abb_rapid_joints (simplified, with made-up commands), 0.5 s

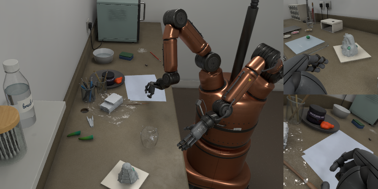R joints 55 18 16 142 84 -63 24, 188 -478 58, 20 -36 -91, -85 -52 2, 14, tips 14 21 90, 14 58 92, 5 36 62, -8 34 55. L joints -35 60 -9 87 -42 -12 82, 549 -236 117, -7 -70 -71, -100 9 1, 81, tips 12 19 99, 18 -97 100, 3 -98 101, -11 -98 98. Torso joints 26. Camera 1496 -216 957, -81 -18 -56, -25 97 4
T_ROB_R: MoveAbsJ [54.6,18.4,15.7,142.2,83.8,-63.1,24.4], v10, fine, tool0;
T_ROB_R: g_MoveTo 13.6;
T_ROB_R: Set_thumb [13.7,21.0,90.2];
T_ROB_R: Set_index [14.1,58.1,91.8];
T_ROB_R: Set_middle [5.4,36.3,62.4];
T_ROB_R: Set_ring [-8.2,33.7,55.2];
T_ROB_L: MoveAbsJ [-35.2,60.5,-8.6,86.9,-41.9,-12.1,82.1], v10, fine, tool0;
T_ROB_L: g_MoveTo 80.6;
T_ROB_L: Set_thumb [12.2,19.0,98.6];
T_ROB_L: Set_index [17.7,-97.5,99.6];
T_ROB_L: Set_middle [3.1,-97.9,101.0];
T_ROB_L: Set_ring [-10.7,-98.1,97.5];
Set_torso [26.3];

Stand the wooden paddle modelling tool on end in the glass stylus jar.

T_ROB_R: MoveAbsJ [56.6,25.0,14.7,134.6,87.9,-60.6,13.2], v100, fine, tool0;
T_ROB_R: g_MoveTo 13.8;
T_ROB_R: Set_thumb [13.7,20.8,90.2];
T_ROB_R: Set_index [14.1,58.2,91.8];
T_ROB_R: Set_middle [5.4,37.0,61.8];
T_ROB_R: Set_ring [-8.2,33.7,55.3];
T_ROB_L: MoveAbsJ [-35.2,60.4,-8.6,87.0,-41.8,-12.1,82.1], v10, fine, tool0;
T_ROB_L: g_MoveTo 80.4;
T_ROB_L: Set_thumb [12.4,19.8,99.2];
T_ROB_L: Set_index [17.6,-97.4,99.6];
T_ROB_L: Set_middle [3.2,-98.4,100.1];
T_ROB_L: Set_ring [-10.6,-97.9,97.1];
